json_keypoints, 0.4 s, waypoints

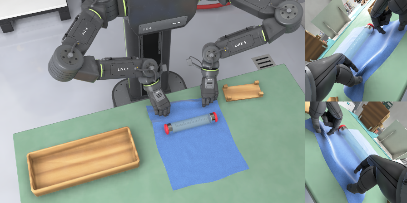R 399 -78 13, 1 0 -100, 95 31 1, 22, tips 12 12 105, 12 58 106, 5 36 63, -8 34 56, -18 33 50. L 397 89 13, 0 0 -100, -96 29 0, 7, tips 13 -28 105, 12 -58 106, 5 -37 63, -8 -34 55, -18 -33 50. Base. Camera 1107 -319 1207, -53 15 -83, 27 96 0
{"right": {"points": [397.7, -78.0, 132.8, 378.7, -84.6, 12.6, 418.7, -71.6, 12.9], "thumb": [12.4, 12.4, 104.6], "index": [12.3, 57.6, 106.0], "middle": [5.2, 36.5, 62.6], "ring": [-8.1, 34.1, 55.6], "little": [-17.9, 32.7, 50.3]}, "left": {"points": [397.5, 89.6, 133.2, 384.5, 92.9, 13.2, 410.1, 85.2, 13.2], "thumb": [12.5, -28.3, 104.7], "index": [12.1, -58.3, 106.4], "middle": [5.5, -37.0, 62.6], "ring": [-8.2, -33.7, 55.3], "little": [-17.7, -32.7, 49.6]}, "base": [0.0, 0.0, 0.000]}

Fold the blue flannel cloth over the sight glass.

{"right": {"points": [397.8, -78.9, 128.6, 380.2, -85.1, 8.7, 415.2, -73.8, 8.6], "thumb": [12.6, 13.2, 104.7], "index": [13.6, 45.9, 105.5], "middle": [5.1, 36.4, 63.1], "ring": [-8.2, 34.1, 55.6], "little": [-17.6, 32.5, 50.6]}, "left": {"points": [396.7, 90.2, 129.3, 385.4, 93.1, 9.4, 404.5, 87.4, 9.1], "thumb": [12.6, -36.2, 104.7], "index": [13.4, -45.2, 105.7], "middle": [5.4, -37.1, 62.6], "ring": [-8.3, -33.7, 55.1], "little": [-17.3, -32.7, 50.4]}, "base": [-0.1, 0.1, 0.000]}
